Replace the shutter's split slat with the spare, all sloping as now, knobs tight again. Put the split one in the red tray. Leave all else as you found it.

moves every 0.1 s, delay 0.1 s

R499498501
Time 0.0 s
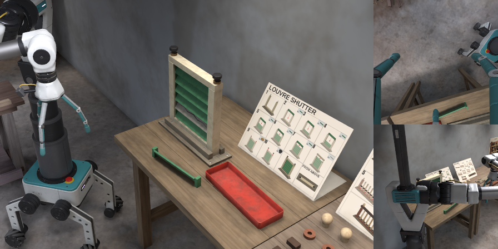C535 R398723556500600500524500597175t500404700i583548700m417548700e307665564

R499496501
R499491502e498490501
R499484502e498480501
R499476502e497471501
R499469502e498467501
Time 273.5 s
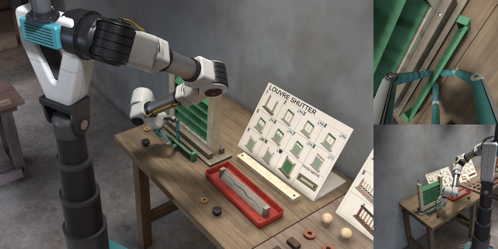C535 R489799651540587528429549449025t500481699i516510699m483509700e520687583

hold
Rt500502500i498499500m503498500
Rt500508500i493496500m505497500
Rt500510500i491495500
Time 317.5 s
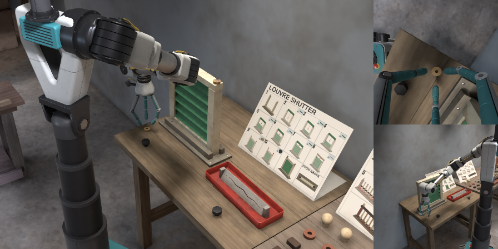C535 R458793681500600500582500557043t500472699i524514700m476514699e498690604

R499504500
R500512501
R500519501
R500523501
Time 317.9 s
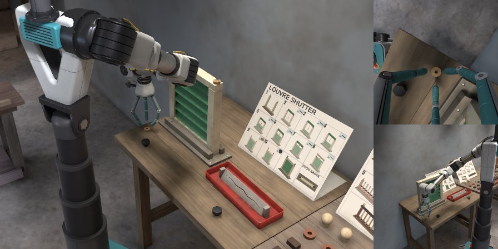C535 R458795681500600500582500557043t500472699i524514700m476514699e497691604

R499521500
R499517500
R499512499
hold
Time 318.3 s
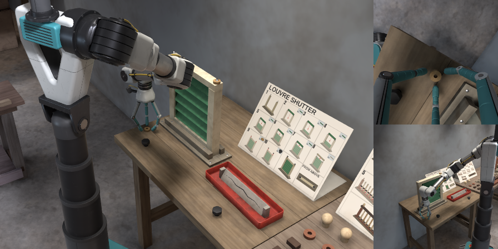C535 R458802681500600500582500557043t500472699i524514700m476514699e493694604

hold
hold
Rt500505500i496497500m505498500
Rt500510500i491494500m509495500
Rt500511500i490494500m510494500
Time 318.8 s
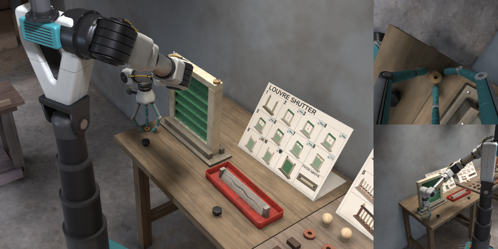C535 R458803681500600500582500557042t500473699i523514699m476514699e492694604

Rt500502500i499499500m501499500
Rt500504499i494497498m506497498
Rt500509497i488493495m512493495
Rt500514496i482490494m518490494
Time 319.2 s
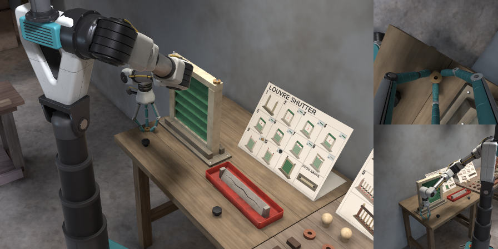C535 R458803681500600500582500557026t500481699i517510699m483510699e492694604

Rm517490494
hold
hold
hold
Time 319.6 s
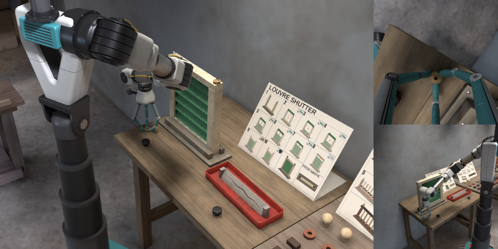C535 R458804681500600500582500557021t500483698i515508699m485509699e492694604

hold
R499493500e504495502
R499485500e508492502
R500471500e516487501
R501458499e521483500
R503444499e527477500
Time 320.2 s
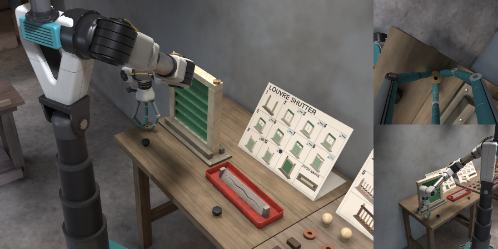C535 R458800681500600500582500557021t500483698i515508699m485509699e495692604

R504435500e528473500
R506431500e528471500
R507430499i484493494e526470500
R507429499e523469501
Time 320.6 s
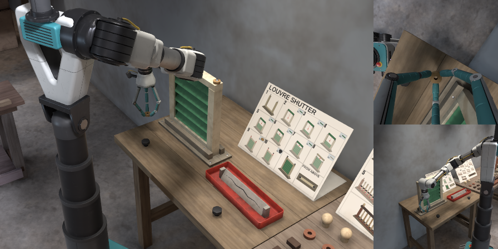C535 R460780681500600501582500557021t500483698i515508699m485509699e504684604

R508429499e521468502
R508429500e519467502
R507430500e517467503
R507429500e515467503
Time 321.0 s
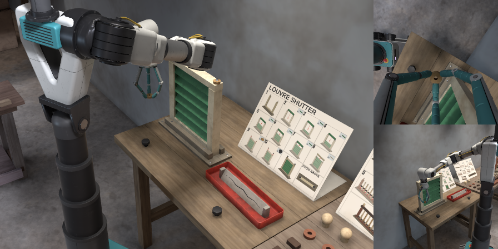C535 R462757681500600500582500557021t500483698i514508699m485509699e512674604

R508429500e514466503
R512430503
R518433506
R525437512
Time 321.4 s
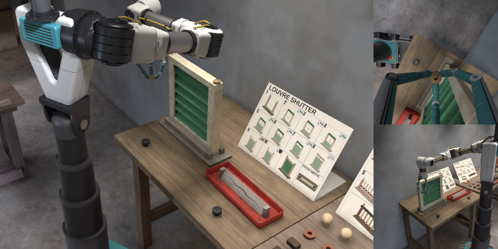C535 R466734681500600500582500557021t500483698i514508699m485509699e517663605

R532442517
R539449522
R543456525
R539469524
